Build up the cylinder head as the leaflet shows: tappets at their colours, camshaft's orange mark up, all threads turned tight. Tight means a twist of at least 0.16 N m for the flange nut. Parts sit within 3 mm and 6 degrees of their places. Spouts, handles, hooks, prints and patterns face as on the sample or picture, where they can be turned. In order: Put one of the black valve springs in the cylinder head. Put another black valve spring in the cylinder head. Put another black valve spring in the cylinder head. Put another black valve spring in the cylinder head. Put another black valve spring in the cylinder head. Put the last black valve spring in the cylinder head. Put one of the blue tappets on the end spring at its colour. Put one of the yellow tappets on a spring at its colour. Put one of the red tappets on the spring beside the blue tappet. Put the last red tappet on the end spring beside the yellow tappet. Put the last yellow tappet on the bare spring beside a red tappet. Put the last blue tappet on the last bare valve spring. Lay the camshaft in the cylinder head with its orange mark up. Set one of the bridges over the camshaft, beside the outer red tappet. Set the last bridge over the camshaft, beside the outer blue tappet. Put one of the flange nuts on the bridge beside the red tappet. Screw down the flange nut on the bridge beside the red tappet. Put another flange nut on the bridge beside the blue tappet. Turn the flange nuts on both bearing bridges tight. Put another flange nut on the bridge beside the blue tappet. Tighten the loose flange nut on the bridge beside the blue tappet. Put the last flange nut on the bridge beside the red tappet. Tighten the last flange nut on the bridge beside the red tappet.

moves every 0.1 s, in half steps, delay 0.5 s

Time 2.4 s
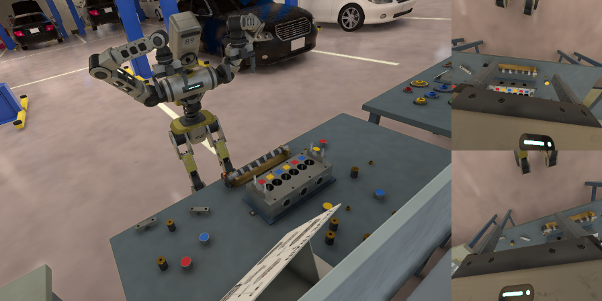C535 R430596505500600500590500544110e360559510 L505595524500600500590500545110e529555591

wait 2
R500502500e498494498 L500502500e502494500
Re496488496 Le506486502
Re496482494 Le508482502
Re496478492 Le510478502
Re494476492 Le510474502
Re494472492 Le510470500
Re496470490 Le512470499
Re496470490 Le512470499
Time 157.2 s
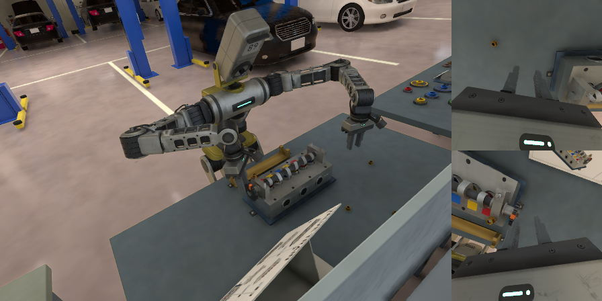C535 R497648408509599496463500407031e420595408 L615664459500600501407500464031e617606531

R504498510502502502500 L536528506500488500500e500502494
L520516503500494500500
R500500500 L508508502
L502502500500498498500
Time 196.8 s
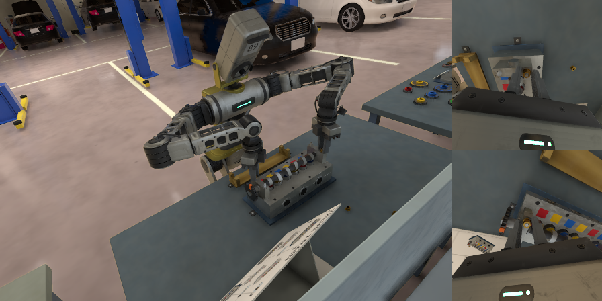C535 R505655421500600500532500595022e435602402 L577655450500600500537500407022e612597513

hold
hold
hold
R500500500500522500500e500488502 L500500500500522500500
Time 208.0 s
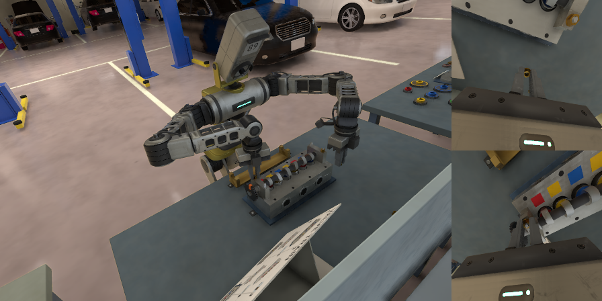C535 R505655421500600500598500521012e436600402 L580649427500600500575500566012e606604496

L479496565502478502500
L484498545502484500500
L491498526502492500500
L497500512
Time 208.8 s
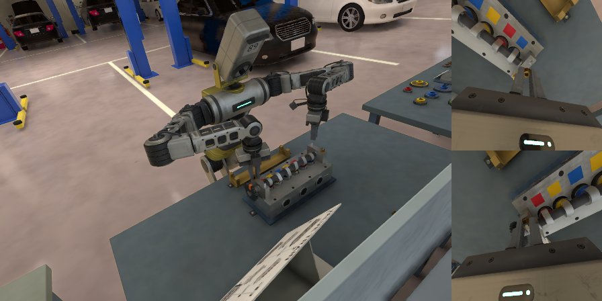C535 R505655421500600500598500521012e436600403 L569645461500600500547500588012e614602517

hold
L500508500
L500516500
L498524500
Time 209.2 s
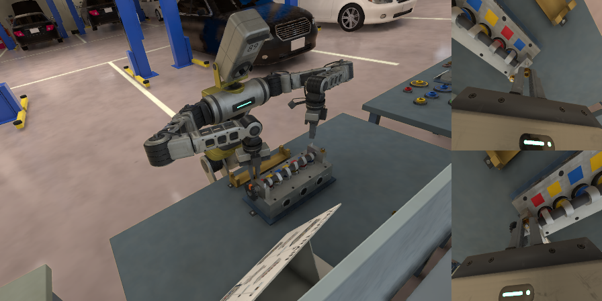C535 R505655421500600500598500521012e436600403 L569645462500600500546500589012e614602517

L498526498
L500526498
L500524500500500498500
L500518502
L500514500
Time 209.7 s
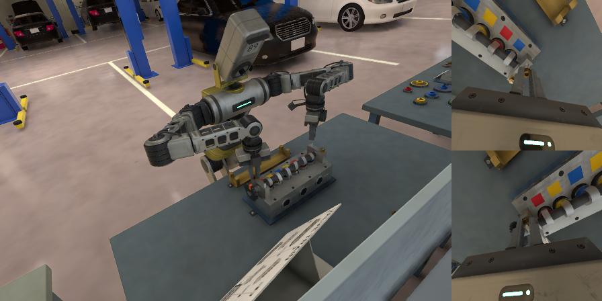C535 R505655421500600500598500521012e436600403 L569648462500600500546500589012e614604517

L500508500
hold
hold
R500500500500522500500e500490502
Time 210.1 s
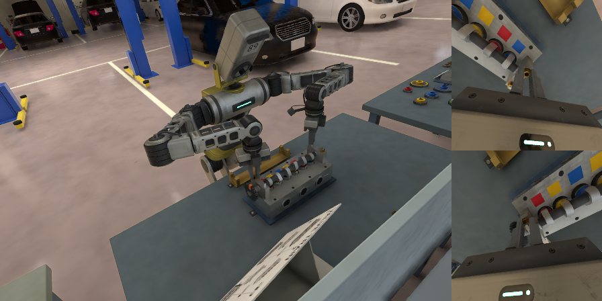C535 R505655421500600500598500521012e436600403 L569653462501600500546499589012e614606517

R500500500500548500500
R500500500500574500500
R500500500500592500500
R500500500500588500500
R500500500500576500500e500492502
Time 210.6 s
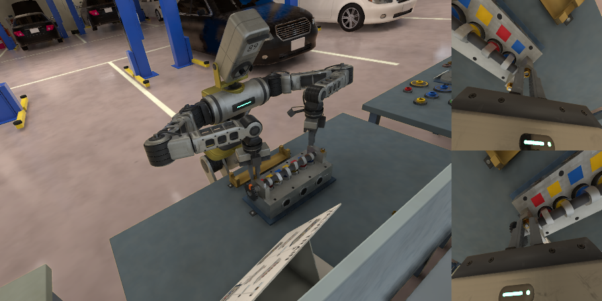C535 R505655421500600500598500519012e436600403 L569653462501600500546499589012e615606517

R500500500500570500500
R500500500500570500500
R500500500498570500500
R500500500498568500500e498490502
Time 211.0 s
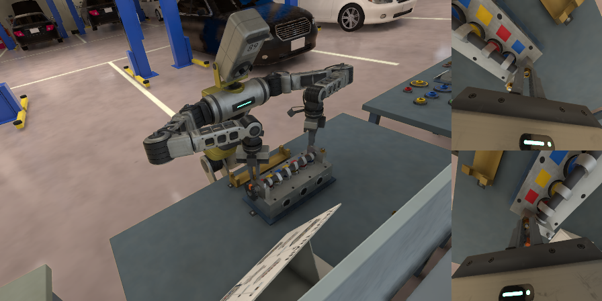C535 R505655421500600500593500463012e436599403 L569653462501600500546500589012e615606517

R500500500500568500500
R500500500500568500500
R500500500500568500500
R500500500500570500500e502486504
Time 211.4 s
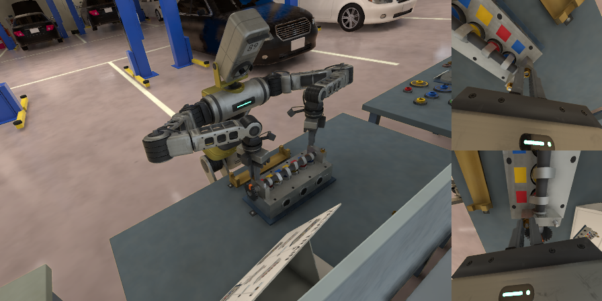C535 R505655421500600500561500420012e436597403 L569653462501600500546500589012e615606517

R500500500500570502500
R500500500500568502500
R500500500500570500500
R500500500500568500500
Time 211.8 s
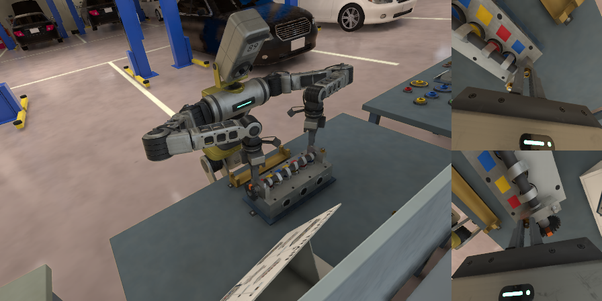C535 R505655421500600500514500401012e435596403 L569653462501600500546500589012e615606517

R500500500500552500500
R500500500500536500500
R500500500500488500500 L500500500
hold
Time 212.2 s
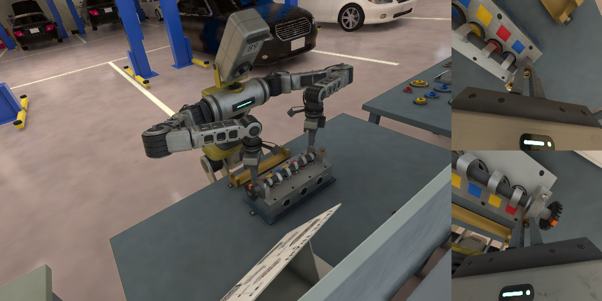C535 R505655421500600500464500407012e435594404 L569653462501600500546499589012e615606517

hold
hold
hold
R500500500500516500500
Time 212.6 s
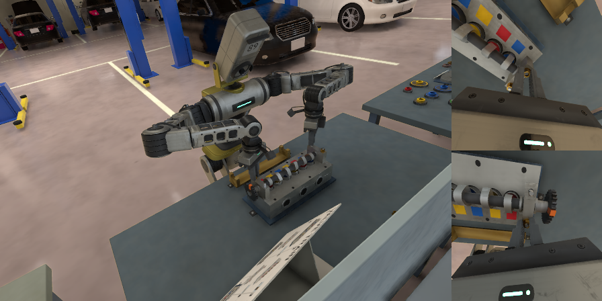C535 R505655421500600500438500421013e435594404 L569653462501600500546500589012e615606517

R500500500500532500500
R500500500500528500500
hold
hold
hold
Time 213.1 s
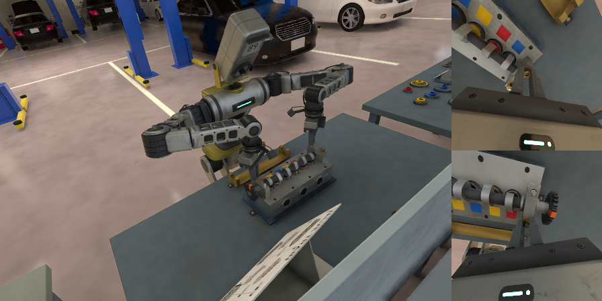C535 R505655421500600500445500417012e435594404 L569653462501600500546500589012e615606517

hold
R500500500500504500510 L500500500500520500500
R500498500 L500500500500542500500
R500490500 L500500500500566500500
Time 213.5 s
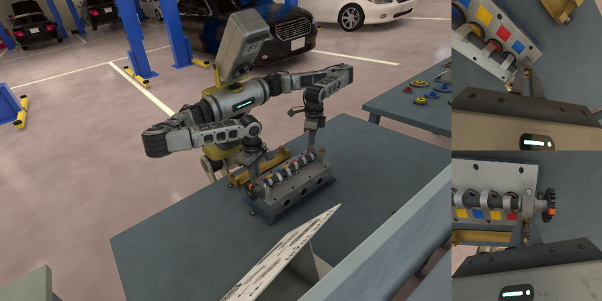C535 R505655421500600500435500424013e435594404 L569653462501600500546500589012e615606517

R500476498 L500500500500584500500
R496458492 L500500500502592500500
R489448482500500500527 L500500500502594500500e500502498
R474458461 L500500500500594500500
R459476442e451502512 L500500500502592500500
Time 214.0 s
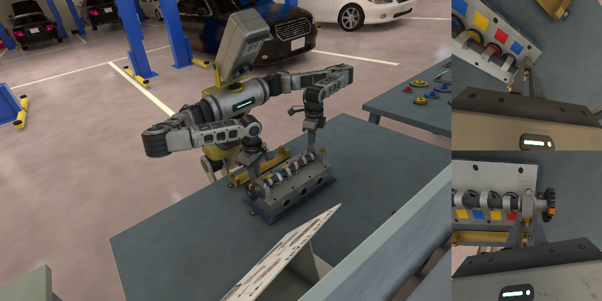C535 R505655421500600500434500425023e435593404 L569653462501600500564499577012e615607517

R450490426 L500500500502576500500
R446498418 L500500500502554500500
R444508419 L500500500502528500500
R446520420 L500500500500506500510
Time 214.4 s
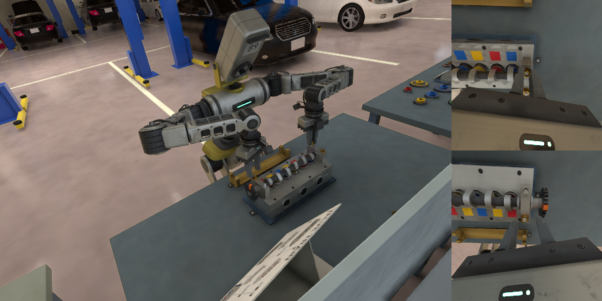C535 R504646418500600500433500425050e431591406 L569653462500600500598500519012e615608517

R453538432 L500500500500480500500
R463554446 L500500500500454500500
R476566463 L500498500500426500500
R487568479 L500498500500404500500e500490502
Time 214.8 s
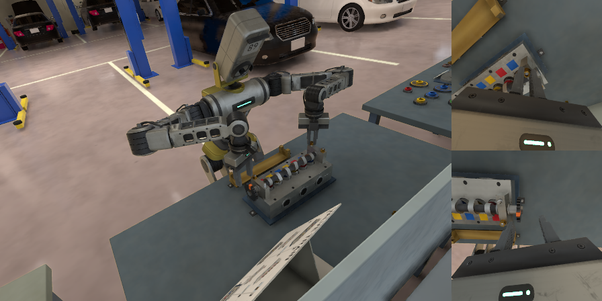C535 R493644402500600500433500426050e420595409 L569653462500600500595500470012e615609517

R496552490e496510500 L500500500500394500500
R498534498 L500500500500400500500
R500514500 L500500500500438500500
L500500500500478500500
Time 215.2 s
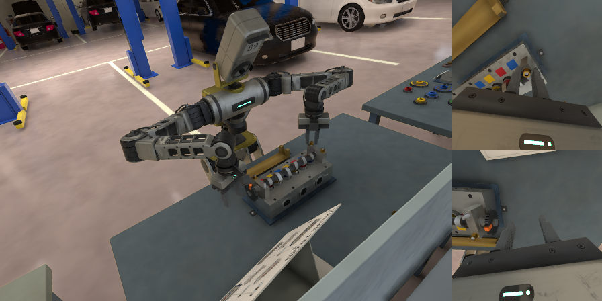C535 R483653388500600500433500425050e414601410 L569653462500600500600500492022e615609517

R502500500
hold
hold
hold
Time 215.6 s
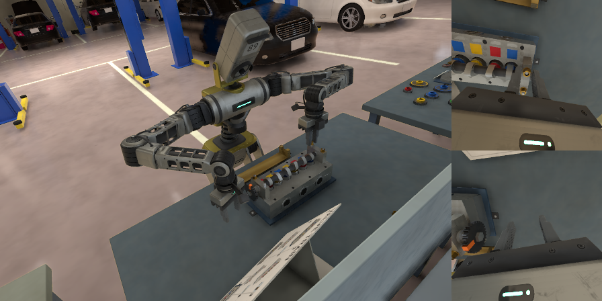C535 R482663386500600500433500425050e414603410 L569653462500600500580499560022e615607517

L500498500500456500500
L500498500498410500500
L500500500498394500500e498488502
L500500500500394500500
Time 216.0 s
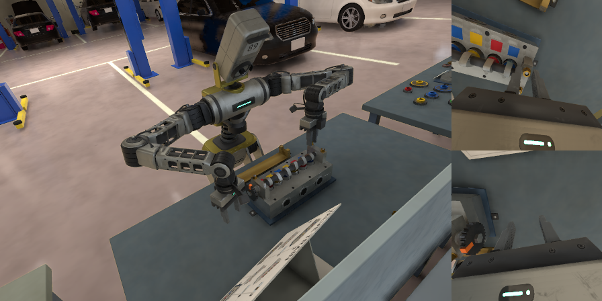C535 R482663386500600500433500426050e414603409 L569653462501600500578499563022e615607517

L500500500500392500500
L500500500500392500500
L500500500498392500500e498488502
L500500500498392500500
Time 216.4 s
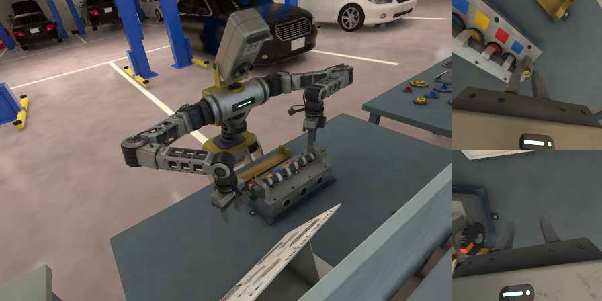C535 R482663386500600500433500425050e414603409 L569653462501600500536500593022e615606517

L500500500500394500500
L500500500500394500500
L500500500500392500500
L500500500500392500500e498488500
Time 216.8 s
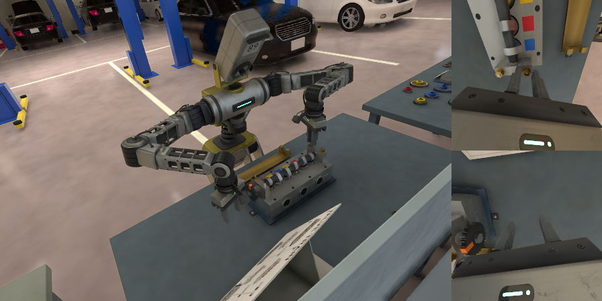C535 R482663386500600500433500425050e414603409 L569653462501600500457500590022e614604517

L500500500498394500500
L500500500498394500500
L500500500500392500500
L500500500500392500500e498488500
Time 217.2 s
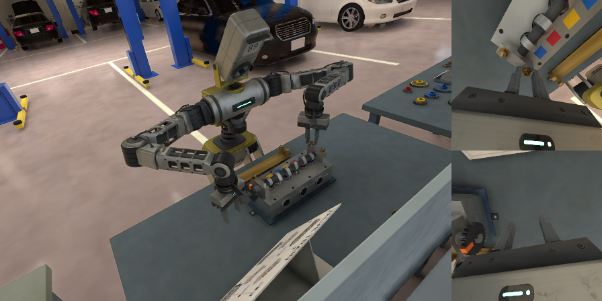C535 R482663386500600500433500425050e414603410 L569653462501600500405500532022e614603518

L500500500500394500500
L500500500500394500500
L500500500500392500500
L500500500498396500500e496486502
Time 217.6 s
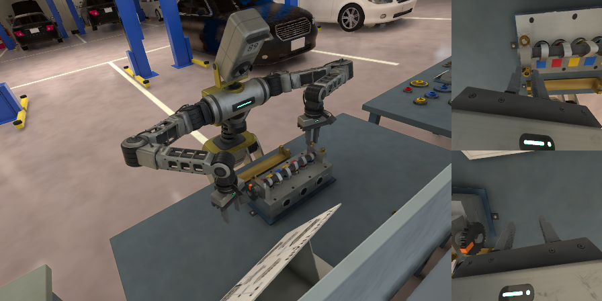C535 R482663386500600500433500425050e414603409 L569653462500600500411500454022e614601518

L500500500498416500500
L500500500500438500500
L500500500500466500500
L500500500500494500478
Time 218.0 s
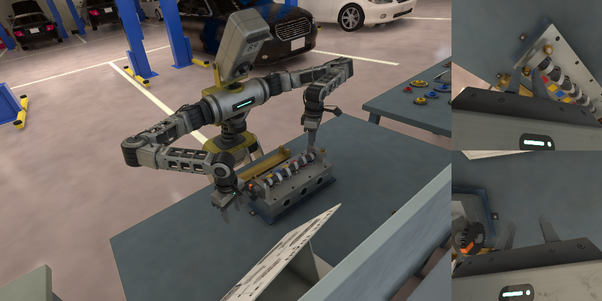C535 R482663386500600500433500425050e414603409 L569653462500600500482500402022e614599518

L500500500500522500500
L500500500502546500500
L500500500502574500500
L500500500500596500500
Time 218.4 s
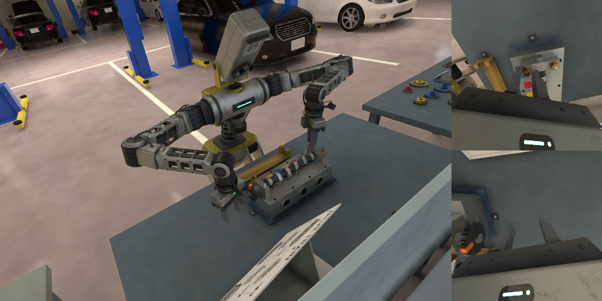C535 R482663386500600500433500425050e414603409 L569653462501600500519500402022e613597519

L500500500500606500500e502504502
L500500500500606500500
L500502500500606500500
L500502500500608500500
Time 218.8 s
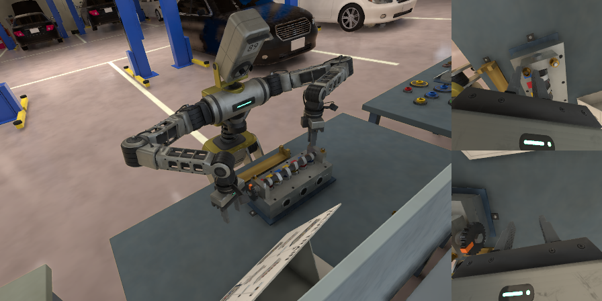C535 R482663386500600500433500425050e414603409 L569653462501600500486501401022e614598518

L500502500500608500500
L500502500502608500500
L500502500502606500500e500502498
L500504500500606500500
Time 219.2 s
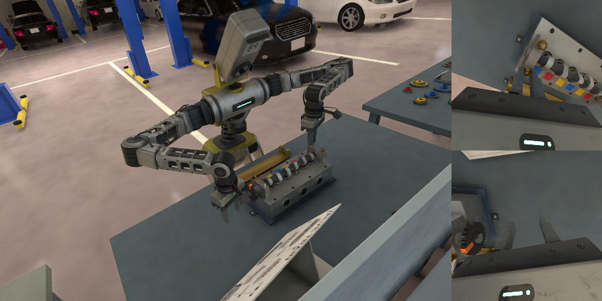C535 R482663386500600500433500425050e414603409 L569653462501600500420501440014e614600518

L500504500500608500500
L500504500502608500500
L500504500502608500500
L500504500500608500500e500508498
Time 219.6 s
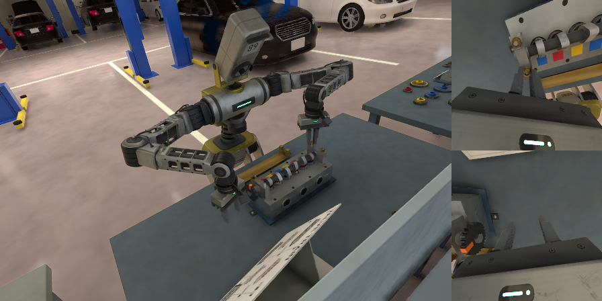C535 R482663386500600500433500425050e414603409 L569653462500600500401500516014e614602518

L500504500500606500500
L500504500502606500500
L500504500502608498500e500506496
L500504500502608498500
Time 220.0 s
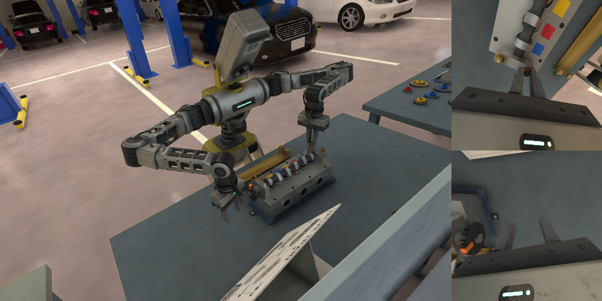C535 R482663386500600500433500425050e414603409 L569653462500600500444500583014e614604517

L500504500502608500500
L500504500502608500500
L500504500502606500500e500504498
L500504500502606500500
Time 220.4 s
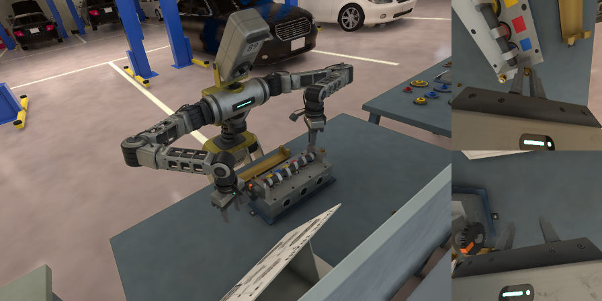C535 R482663386500600500433500425050e414603409 L569653462501600500521500598014e615606517

L500504500502608498500
L500504500502604498500
L500504500502586498500
L500504500502562498500e500498498
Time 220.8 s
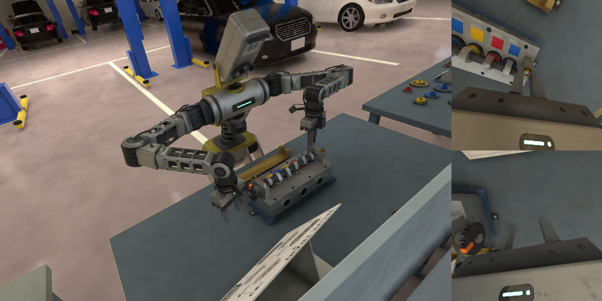C535 R482663386500600500433500425050e414603409 L569653462500600500585500553014e615607517

L500504500502532500500
L500504500500510500500
hold
hold
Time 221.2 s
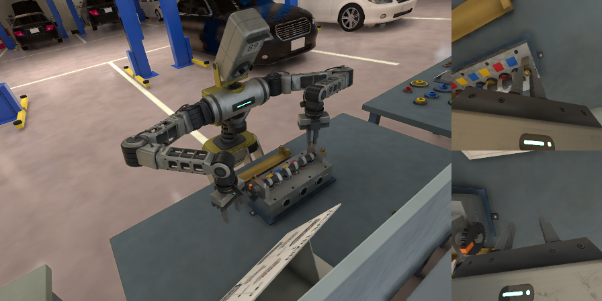C535 R482663386500600500433500425050e414603409 L569653462500600500598500482014e615609517

L500500500
hold
hold
L500500500500500500500
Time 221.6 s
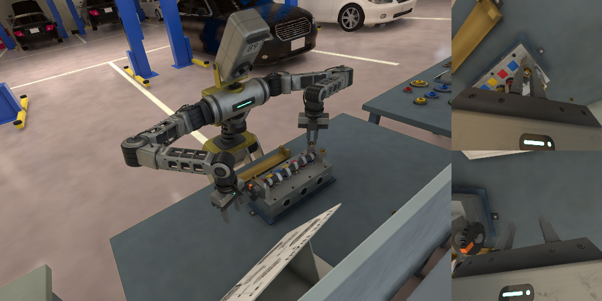C535 R482663386500600500433500425050e414603409 L569653462500600500595500468014e615608517

L500500500500492500510
L500502500500472500508
L500502500500446500500
L500502500500420500500
L500500500500402500500
L500498500500396500500e500490502
L500498500500396500500
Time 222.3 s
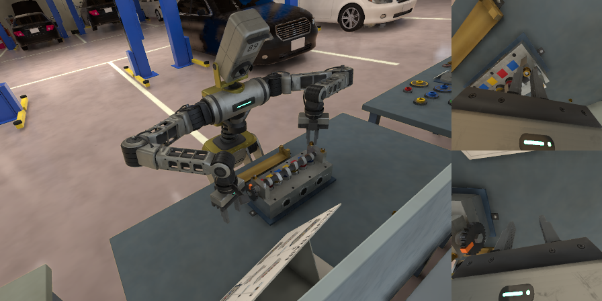C535 R482663386500600500433500425050e414603409 L569653462500600500597500477022e615608517

L500498500500396500500
L500500500500396500500
L500500500498396500500e498486502
L500500500498396500500
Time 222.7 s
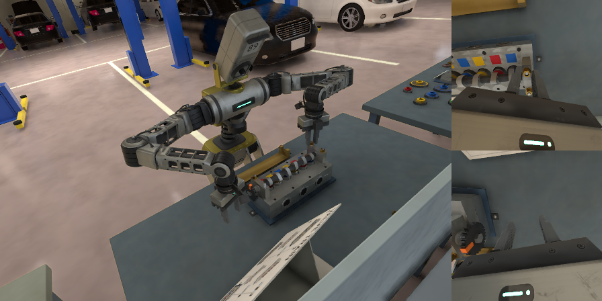C535 R482663386500600500433500425050e414603409 L569653462501600500590499543022e615607517

L500500500500396500500
L500500500500396500500
L500500500498394500500
L500500500498394500500
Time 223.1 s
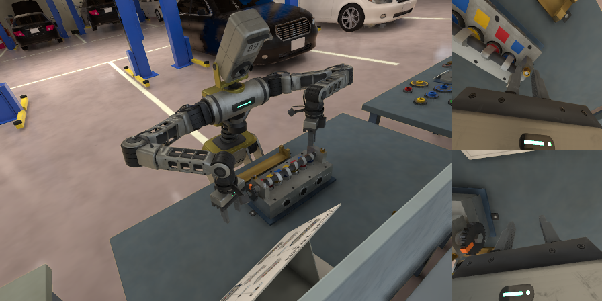C535 R482663386500600500433500425050e414603409 L569653462501600500534500594022e615605517

L500500500500396500500e498488500
L500500500500396500500
L500500500500396500500
L500500500500396500500
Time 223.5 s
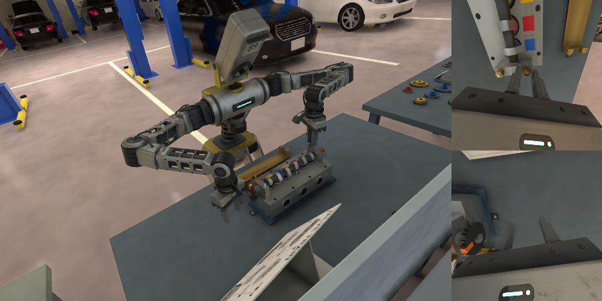C535 R482663386500600500433500425050e414603409 L569653462501600500457500590022e614604517

L500500500498396500500e498488502
L500500500498396500500
L500500500500396500500
L500500500500394500500
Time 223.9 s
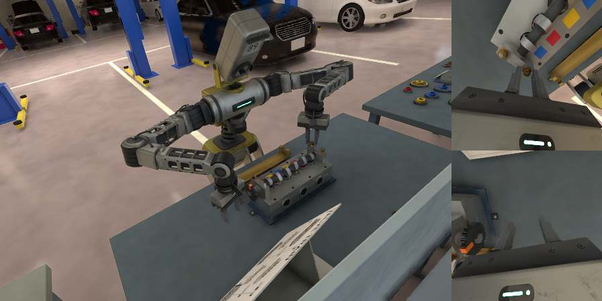C535 R482663386500600500433500425050e414603409 L569653462501600500406500534022e614602518

L500500500500394500500
L500500500500404500500e498486502
L500500500500424500500
L500500500500450500500
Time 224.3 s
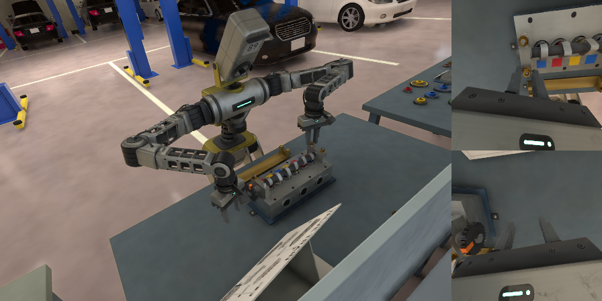C535 R482663386500600500433500425050e414603409 L569653462500600500409500457022e614601518

L500500500500476500500
L500500500500502500478
L500500500500528500500
L500500500500554500500
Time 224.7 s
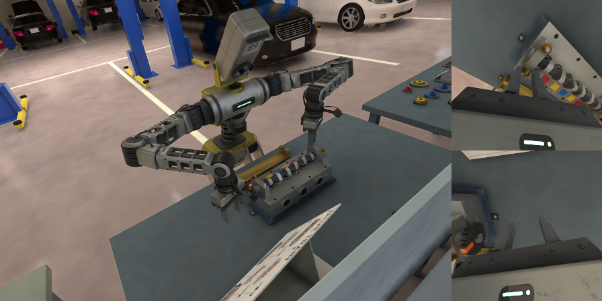C535 R482663386500600500433500425050e414603409 L569653462500600500458500409022e614599518

L500500500500580500500
L500500500500596500500
L500500500500602500500
L500500500500604500500e500502500
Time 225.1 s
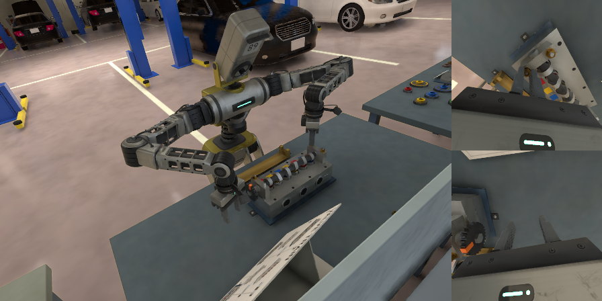C535 R482663386500600500433500425050e414603409 L569653462500600500459500409012e614599518

L500500500500606500500
L500500500500606498500
L500500500502604500500
L500500500502604500500
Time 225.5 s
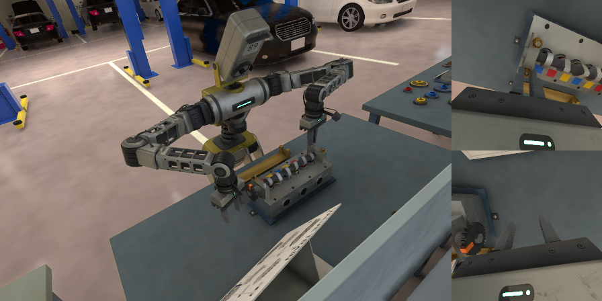C535 R482663386500600500433500425050e414603409 L569653462500600500411500454012e614601518

L500500500500604498500e500504498
L500500500500604500500
L500500500502604500500
L500500500500606498500
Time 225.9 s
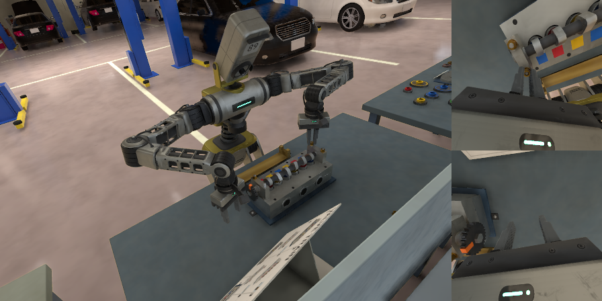C535 R482663386500600500433500425050e414603409 L569653462500600500405500530012e614603518

L500500500500606500500e500502500
L500500500502604500500
L500500500502604500500
L500500500502604500500
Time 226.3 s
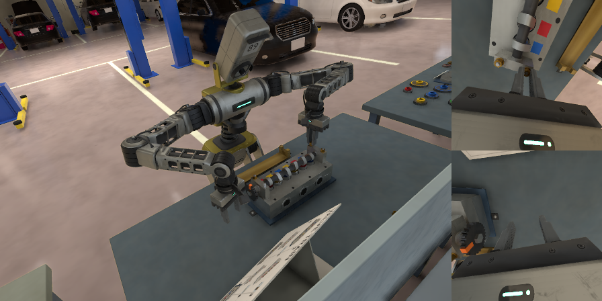C535 R482663386500600500433500425050e414603409 L569653462500600500454500589012e614604517

L500500500502604498500
L500500500502604498500e502502500
L500500500502606500500
L500500500502606500500
